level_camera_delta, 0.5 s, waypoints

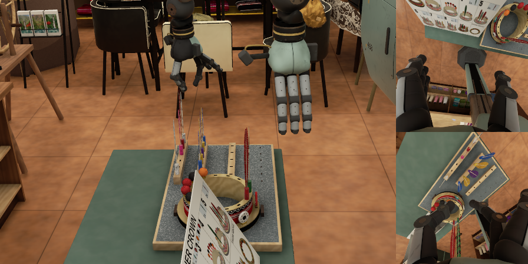R -54 610 1523, 5 100 4, 74 -7 67, 27, tips 0 -23 145, 23 103 129, 0 22 146, -23 103 129. L 155 469 1012, 0 100 0, -5 0 100, 126, tips 0 76 145, 23 -74 147, 0 -74 147, -23 -74 147. Base. Camera 1727, -2 45 89, 100 5 0

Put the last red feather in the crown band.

R467523600499568501501t500499500i500499500m500500500r500500500 L500500500 B500500500
